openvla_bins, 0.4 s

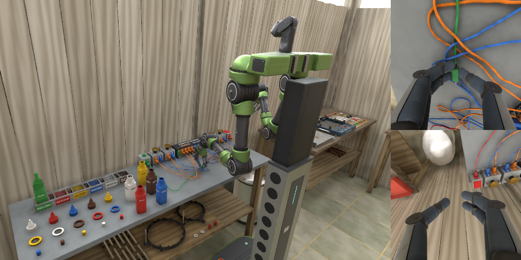R 483 -164 1988, -22 67 71, -88 16 -44, 22, tips 0 -20 145, 12 19 147, -12 19 147. L 41 244 1697, 3 92 40, -74 -25 63, 6, tips 0 12 144, 12 -10 147, -12 -12 147. Base. Camera 902, 5 -92 -38

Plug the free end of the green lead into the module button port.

128 128 128 128 128 128 44 128 128 128 128 128 128 128 128 128 126 121 123 128 128 128 0 128 128 128 128 128 128 128 128 128 128 128 128
